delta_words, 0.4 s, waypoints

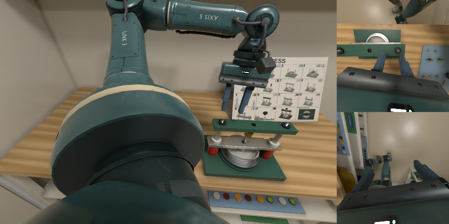R 350 220 -269, 0 100 0, 30 0 -95, 110. L 187 253 327, -6 98 -20, -96 0 29, 36. Base. Head 72 39. Camera 483, 0 64 77, 100 0 0

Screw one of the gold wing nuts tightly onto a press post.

R right 0 L left 25 down 1 away 27 tipaway 3 ccw 27 open 3 B500500500
